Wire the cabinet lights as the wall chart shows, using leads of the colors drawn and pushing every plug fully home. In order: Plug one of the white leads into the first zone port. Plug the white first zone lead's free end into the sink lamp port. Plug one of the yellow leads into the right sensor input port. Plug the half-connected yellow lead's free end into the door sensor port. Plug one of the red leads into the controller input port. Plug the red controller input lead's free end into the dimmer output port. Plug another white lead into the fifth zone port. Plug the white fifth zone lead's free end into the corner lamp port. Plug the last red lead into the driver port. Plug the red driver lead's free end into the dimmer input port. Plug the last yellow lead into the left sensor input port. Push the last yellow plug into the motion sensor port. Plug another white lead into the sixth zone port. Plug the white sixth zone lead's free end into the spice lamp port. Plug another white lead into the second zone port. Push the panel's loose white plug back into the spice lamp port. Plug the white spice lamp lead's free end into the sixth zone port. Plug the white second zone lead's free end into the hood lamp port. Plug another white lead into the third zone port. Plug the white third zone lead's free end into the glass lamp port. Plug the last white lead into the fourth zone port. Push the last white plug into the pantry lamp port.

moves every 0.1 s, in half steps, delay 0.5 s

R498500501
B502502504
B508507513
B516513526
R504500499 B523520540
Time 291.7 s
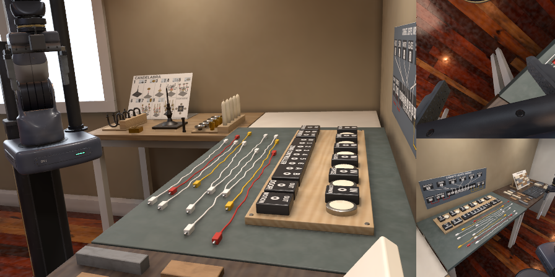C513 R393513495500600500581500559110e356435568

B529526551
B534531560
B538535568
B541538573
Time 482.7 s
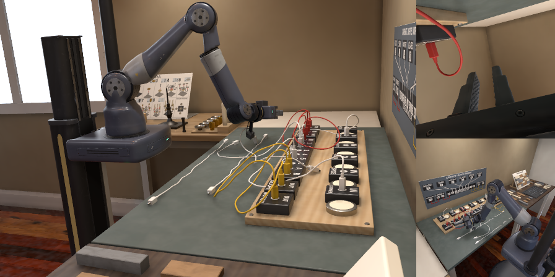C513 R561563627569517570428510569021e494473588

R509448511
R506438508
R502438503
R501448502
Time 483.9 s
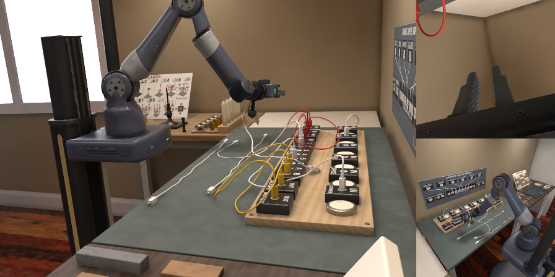C513 R564544630569517570428510569021e484460591

R497536500490500510500
R497556500484502515500
R495572497479502519500
R493582495479502522500
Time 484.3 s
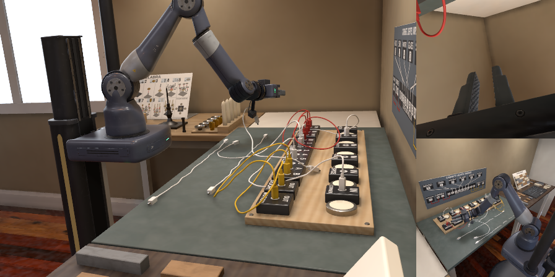C513 R564544629569518570428510569021e484460591

R492584493478502523500
R488582492479502522500
R488576489481502521500
R488562489481502521500
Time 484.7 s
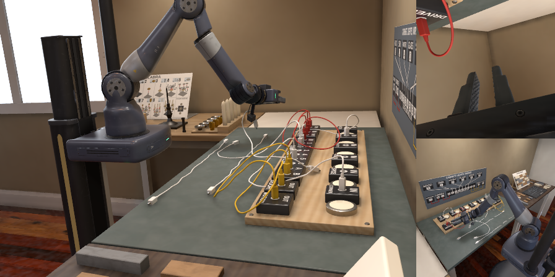C513 R564558629567535566427510568021e486462592

R487544490483502517500
R491522495489502509500
hold
R499498498
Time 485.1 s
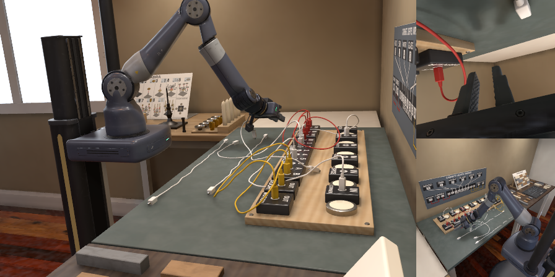C513 R562575627560554558427508568021e490467593

hold
hold
hold
R490498510500490490500
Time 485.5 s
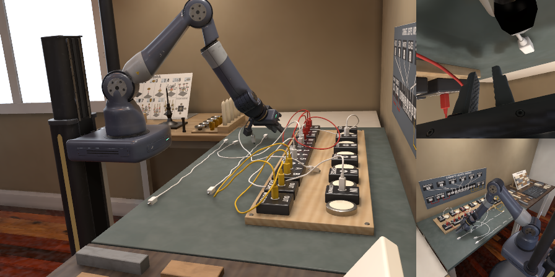C513 R561580627558562554427509568021e491468595

R482498519498480481500
R480502523499478480500
R479502522501478482500
R479502519503478485500
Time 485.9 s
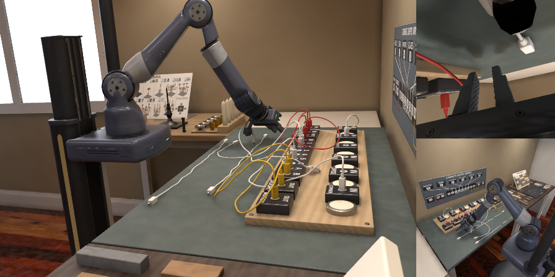C513 R561580627558561554427509567021e491468595

R481500518503476488500
R485500517498472488500
R486500514496470488500
R491500507494470489500
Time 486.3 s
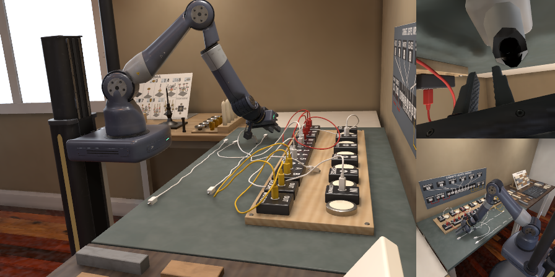C513 R557580632556553563419521554021e493471595

R496498501495472491500
R502498496495474491500
R505498493497480493500
R503498498498490497500
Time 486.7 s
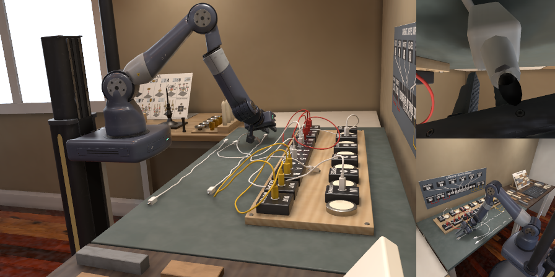C513 R554581635548550572412528539021e495474593

R499496498
hold
R499498498502500499500
hold
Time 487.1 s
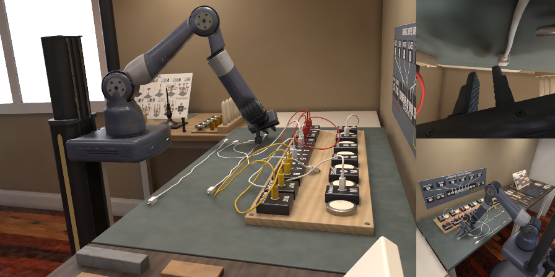C513 R555581635537550578409535521021e496476591

hold
R499478498
R499456498
R498430497
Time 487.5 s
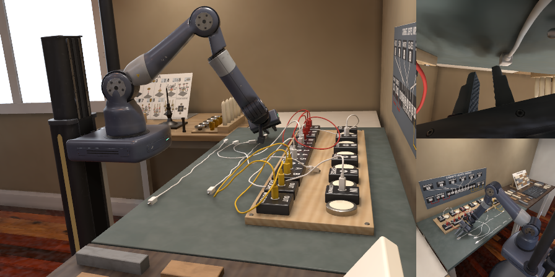C513 R555581635536550579408535520021e497476590

R495412494498502501500
R491400482494510502500
R488402472491522505500
R487418467487536506500
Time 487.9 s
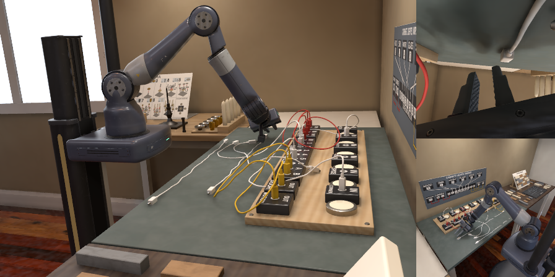C513 R555575634536550579408535520021e495473590

R490432465482546509500
R492448458480550513500
R494460451481550515500
R496476447484548515500
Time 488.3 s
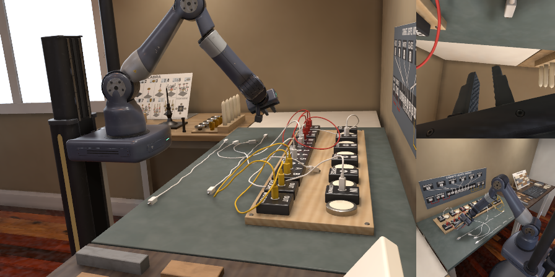C513 R554557631541554574410534526021e481457591

R497488448487546516500
R500496452488542514500
R500496459490536513500
R500500462492532512500
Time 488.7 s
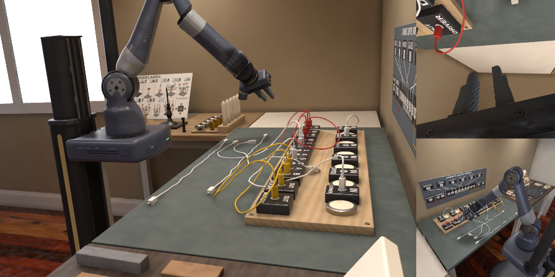C513 R552545622558566547421532552021e462443595

R501500463494532512500
R501500463496534514500
R500500462494536515500
R499500457494540515500
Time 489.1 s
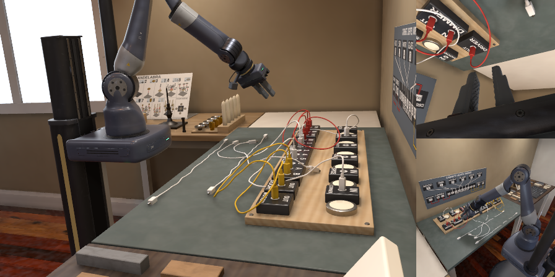C513 R552544612561576523437530571021e456440597

R500500449494546518500
R501500443496552521500
R501500443499554521500
R501500443501554520500
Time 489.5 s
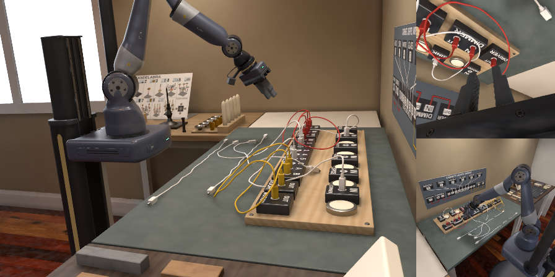C513 R553544603556583502456527585021e456440598

R500502446501552520500
R500502446503552520500
R500500446505554519500
R500500446508554517500
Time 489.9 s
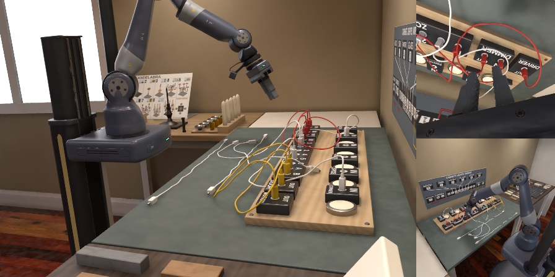C513 R553544593542589485482525595021e460442598

R500500446510552515500
R499500444511552514500
R500502446511552514500
R500502446512552511500
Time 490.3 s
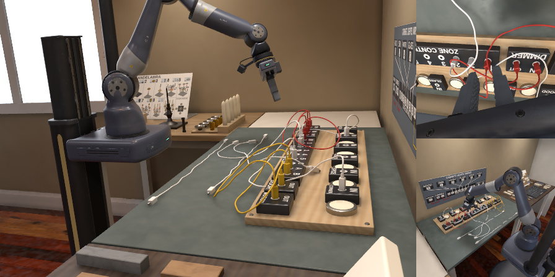C513 R554544580517595474522522595021e469447596

R500500446513554510500
R499500444513554507500
R501500443514554504500
R499500444514554504500
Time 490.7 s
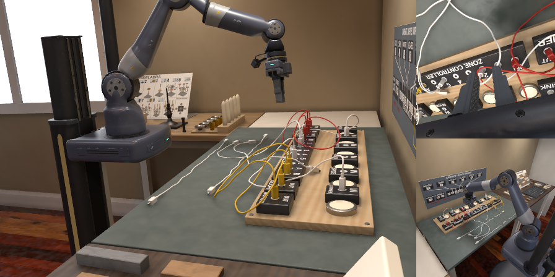C513 R554544570499598479552519584021e478454590

R499500444514554502500
R499500444513554500500
R501500443513554500500
R502502442512554498500
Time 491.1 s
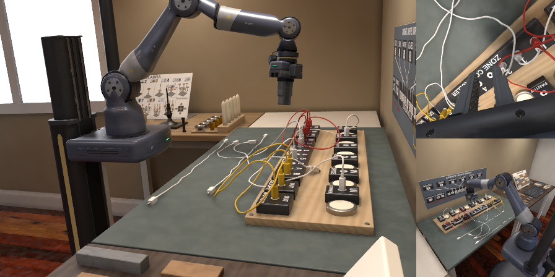C513 R555545557486599494583515554021e484462581

R499502442510554497500
R499500442511554494500
R501500440509554493500
R500500439507554492500
